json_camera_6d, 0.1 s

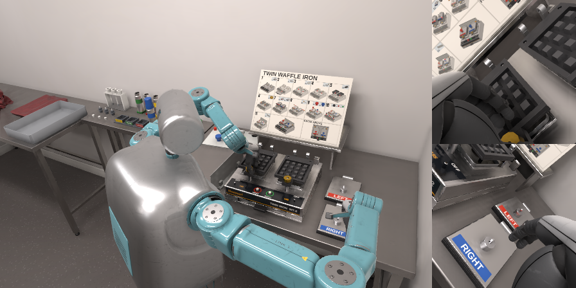R 426 271 991, 9 84 54, 29 -54 79, 96, tips 15 -24 117, 21 117 118, 4 117 118. L 146 92 1245, 9 84 53, -51 50 -70, 36, tips 25 -22 125, 24 -73 126, 6 -73 125. Base. Camera 909, -9 -84 -54
{"right": {"position": [0.426, 0.271, 0.991], "rotation": [-0.954, -0.082, 0.289, 0.286, -0.540, 0.792], "gripper": 0.096, "thumb": [0.015, -0.024, 0.117], "index": [0.021, 0.117, 0.118], "middle": [0.004, 0.117, 0.118]}, "left": {"position": [0.146, 0.092, 1.245], "rotation": [0.854, 0.210, -0.476, -0.512, 0.500, -0.699], "gripper": 0.036, "thumb": [0.025, -0.022, 0.125], "index": [0.024, -0.073, 0.126], "middle": [0.006, -0.073, 0.125]}, "base": [0.000, 0.000, 0.000]}

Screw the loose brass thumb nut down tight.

{"right": {"position": [0.425, 0.270, 0.991], "rotation": [-0.954, -0.081, 0.289, 0.286, -0.539, 0.792], "gripper": 0.096, "thumb": [0.014, -0.023, 0.117], "index": [0.021, 0.117, 0.118], "middle": [0.004, 0.118, 0.119]}, "left": {"position": [0.132, 0.083, 1.262], "rotation": [0.896, 0.173, -0.409, -0.436, 0.516, -0.738], "gripper": 0.042, "thumb": [0.016, -0.016, 0.125], "index": [0.024, -0.073, 0.126], "middle": [0.006, -0.073, 0.125]}, "base": [0.000, 0.000, 0.000]}
